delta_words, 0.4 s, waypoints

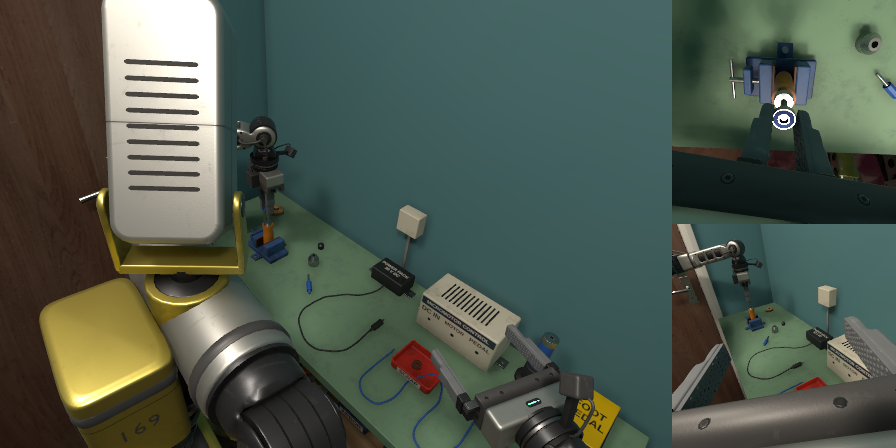R 225 467 369, -31 7 95, 94 -10 32, 110. L -143 616 911, 1 100 1, 56 0 -83, 21. Base. Camera 766, 4 59 81, 100 -6 0

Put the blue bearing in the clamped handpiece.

R away 1 tipaway 0 L left 1 down 7 cw 54 close 20 B500500500
